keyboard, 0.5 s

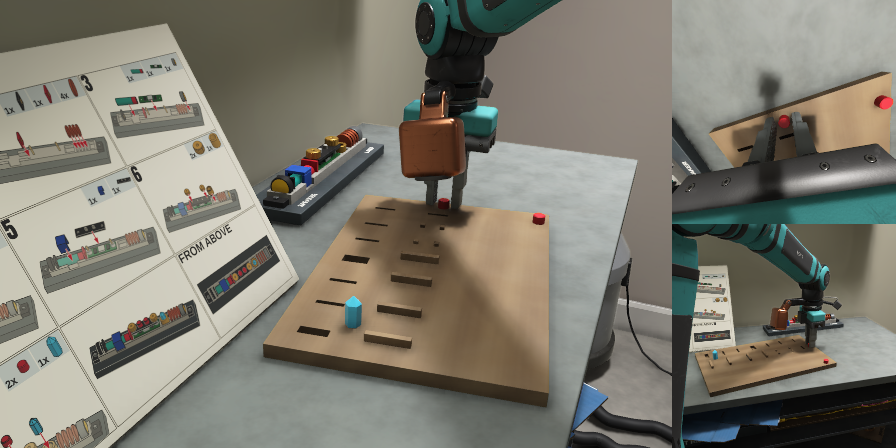R 146 327 840, 0 100 0, 92 0 -39, 23. Camera 358, 0 40 92, 100 -1 0

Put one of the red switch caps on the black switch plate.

> r8 s1 x15
